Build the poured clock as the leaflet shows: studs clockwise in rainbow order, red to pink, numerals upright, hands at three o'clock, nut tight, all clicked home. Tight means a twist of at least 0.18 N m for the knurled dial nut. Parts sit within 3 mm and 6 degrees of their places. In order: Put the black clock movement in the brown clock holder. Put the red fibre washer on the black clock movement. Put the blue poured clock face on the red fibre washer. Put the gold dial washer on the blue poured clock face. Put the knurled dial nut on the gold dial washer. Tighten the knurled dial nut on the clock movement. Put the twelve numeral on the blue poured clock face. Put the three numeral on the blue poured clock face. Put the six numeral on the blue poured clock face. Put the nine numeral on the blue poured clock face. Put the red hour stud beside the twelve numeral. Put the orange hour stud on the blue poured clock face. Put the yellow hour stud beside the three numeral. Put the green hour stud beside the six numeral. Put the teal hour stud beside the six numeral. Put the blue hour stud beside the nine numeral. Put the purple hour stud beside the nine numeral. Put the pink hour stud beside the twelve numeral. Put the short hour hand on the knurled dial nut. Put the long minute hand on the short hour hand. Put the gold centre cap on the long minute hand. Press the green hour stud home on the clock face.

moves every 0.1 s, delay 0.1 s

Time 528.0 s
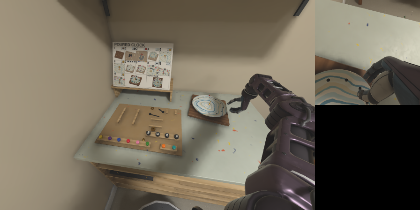C541 R612604369453573549554568451030t512516605i517565607m504551600r490554600l478558591e592552296 E482541

Rt500474498i496524497m501485463r502478460l505473469
Ri498515497m500496475r501490464l503482463
Ri498507498m501500487r501498480l501493474
Ri499502499r500501492
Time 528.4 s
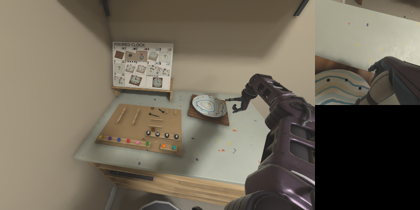C541 R612604369453573549554568451059t512491604i513588604m505537566r492533560l482532558e592552296 E482541

Rm501499498l501500498
R495499499499499499500t501507500i500493501l500501497
R486499501498495498500t500511496i500488494m500500499
R474499504497491497500t500513493i500488491
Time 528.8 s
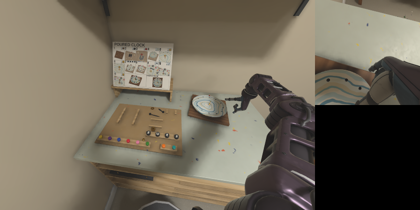C541 R610604369453574547556567451050t513496604i512581606m506536563r492533556l482533551e592551296 E482541

R462499506496486495500t500513488i500492489
R455499507495483494500t500512489i500492489
R451499508495482494500t501510494i501492495
R450499509496482493500t500504500i501495499m500500499r500500499
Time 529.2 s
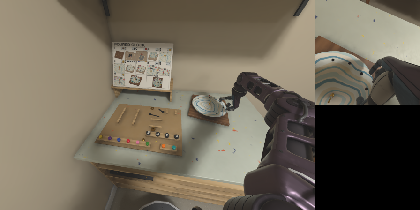C541 R597604371450580534568560459030t513510592i513569593m505537562r492533556l482533550e589548299 E482541

R449499509496481493500t500501500i500501499m499500500e480489516
R450500508496481493500t500503498i500496498m500499500e477489518
R450499508497482492500t501511496i502488495m500500498r500501498l500500498e475488518
R450500508498482492500t500501499i500497500m501500500r500501500l501500500
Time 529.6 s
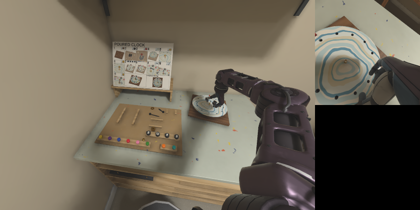C541 R577604375452586517582551475024t513514591i513565591m505536562r492533555l482533550e581543306 E482541

R450500508498481492500t500504499i500496499l501500500
R450501508498481492500t500496501i499505502r500500501l500500501
R449501508499481492500m500500501e467496517
R449501507500482492500e464492516
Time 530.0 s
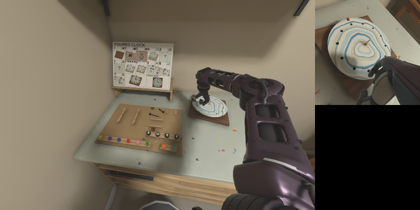C541 R558605378459591503591541497019t514517590i514561591m506536562r492534555l482533550e569542313 E482541

R449501507500482492500i500501500e462492513
R450501507501482492500
R450503508501481492500
R450503507502481492500
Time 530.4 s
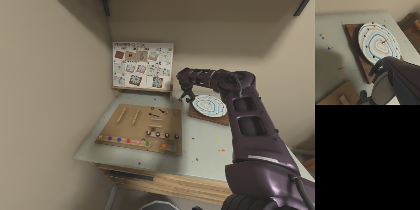C541 R538606381471595495593530520022t514515591i514563591m506536563r492534555l482533550e554540318 E482541

R450504507503482492500
R449504506503482492500
R450506506503482493500
R451507506504482493500e458508501
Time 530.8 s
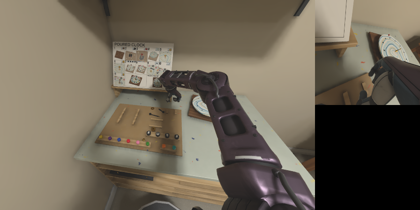C541 R516609384485598491586518547022t514515591i514563591m506536563r492534555l482533550e538543320 E482541

R452509506505482493500e459511499
R452511506506482494500e462516497
R454516505505482494500e464522495
R461519504505483495500
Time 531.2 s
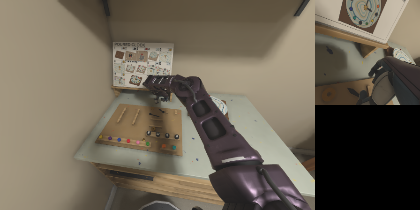C541 R500612387494600495575508566022t514515591i514563591m506536563r492534555l482533550e522549319 E482541

R473520502505487496500
R485517501504491497500
R494510500
hold
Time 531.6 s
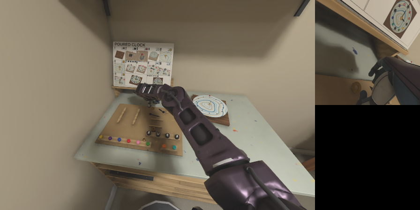C541 R491620388501600499563500578022t514515591i514563591m506536563r492534555l482533550e515556318 E482541

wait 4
R500499499
R501499499
hold
hold
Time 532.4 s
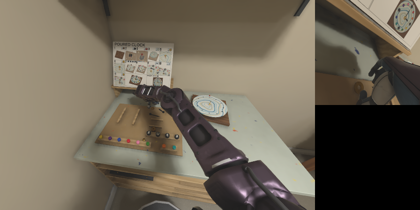C541 R491620388500600499563500578022t514515591i514563591m506536563r492534555l482533550e516556318 E482541

R499499499
hold
R499502499
R500511498501499500500
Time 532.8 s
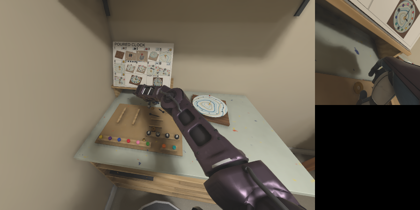C541 R491620388500600499563500578022t514515591i514563591m506536563r492534555l482533550e515556318 E482541

R500518498
R500518498
R499512499
R499506499
